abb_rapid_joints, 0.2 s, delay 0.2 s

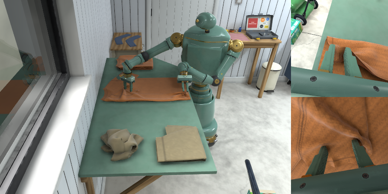R joints 55 54 -24 70 101 -127 62, 535 -525 21, 1 0 -100, -34 -94 0, 50. L joints 42 -16 -71 95 25 -151 135, 462 -76 54, 79 28 -55, 34 -94 1, 20. Torso joints 234. Base. Camera 2067 134 1039, -79 -26 -55, -32 95 0
T_ROB_R: MoveAbsJ [55.3,53.6,-24.1,69.7,101.4,-126.6,61.6], vmax, fine, tool0;
T_ROB_R: g_MoveTo 50.3;
T_ROB_L: MoveAbsJ [41.9,-15.7,-70.8,95.1,24.9,-150.7,135.3], vmax, fine, tool0;
T_ROB_L: g_MoveTo 19.5;
Set_torso [233.9];
Set_base [0.0,0.0,0.0];

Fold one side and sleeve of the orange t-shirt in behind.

T_ROB_R: MoveAbsJ [56.2,53.1,-23.9,67.4,100.0,-126.0,59.4], vmax, fine, tool0;
T_ROB_R: g_MoveTo 50.4;
T_ROB_L: MoveAbsJ [43.8,-15.5,-72.6,94.8,32.3,-156.1,142.5], vmax, fine, tool0;
T_ROB_L: g_MoveTo 29.5;
Set_base [-0.1,0.0,0.0];
